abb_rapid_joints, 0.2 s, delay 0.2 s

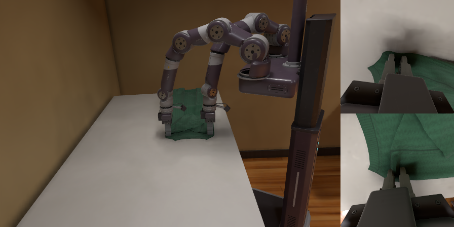R joints -58 63 26 75 0 16 28, 280 161 17, 0 1 -100, 50 -87 0, 15. L joints 10 61 31 69 -1 18 21, 470 265 16, 1 1 -100, 50 -87 0, 15. Torso joints 828. Base. Camera -253 1242 657, 53 -74 -40, -83 -55 -8
T_ROB_R: MoveAbsJ [-57.9,63.1,26.0,74.6,0.1,15.6,28.0], vmax, fine, tool0;
T_ROB_R: g_MoveTo 14.5;
T_ROB_L: MoveAbsJ [10.1,61.3,31.1,69.2,-1.4,17.9,21.3], vmax, fine, tool0;
T_ROB_L: g_MoveTo 14.9;
Set_torso [828.2];
Set_base [0.0,0.0,0.0];

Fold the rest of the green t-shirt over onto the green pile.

T_ROB_R: MoveAbsJ [-57.2,63.0,26.3,74.9,0.4,15.2,27.1], vmax, fine, tool0;
T_ROB_R: g_MoveTo 8.9;
T_ROB_L: MoveAbsJ [9.7,62.0,30.8,68.7,-0.6,18.4,20.9], vmax, fine, tool0;
T_ROB_L: g_MoveTo 8.2;
Set_base [0.0,-0.1,0.0];
